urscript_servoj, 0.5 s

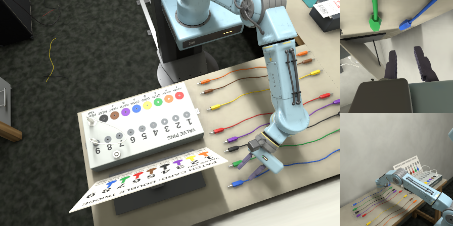R joints -10 63 -12 64 -80 60 -83, 790 -103 62, 36 -78 -51, 91 42 0, 32. Torso joints 453. Camera 871 -313 780, -42 7 -91, 30 95 -7
servoj([-0.1725, 1.0987, -0.2157, 1.1118, -1.3876, 1.0415, -1.4563])
rq_move(142)
set_torso([0.453])

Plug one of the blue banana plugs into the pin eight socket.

servoj([-0.1678, 1.1059, -0.2183, 1.1155, -1.3894, 1.0283, -1.4370])
